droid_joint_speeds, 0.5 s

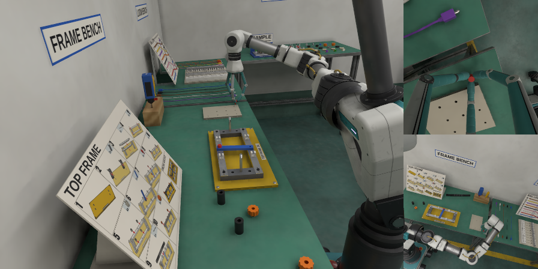R joints 119 99 -81 81 -95 109 26, 423 -668 16, 0 0 -100, -71 71 0, 10, tips 0 -10 199, 10 6 199, -11 7 199. Torso joints 126. Base. Camera 447 649 510, 11 -88 -46, -99 -8 -7

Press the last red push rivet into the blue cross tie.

[0.01, -0.03, 0.06, -0.02, -0.02, 0.07, -0.01, 1.00, 0.000, 0.000, 0.000, 0.000, 0.000, 0.000, 0.000, 0.000, 0.000, 0.000, 0.000, 0.000, 0.000]
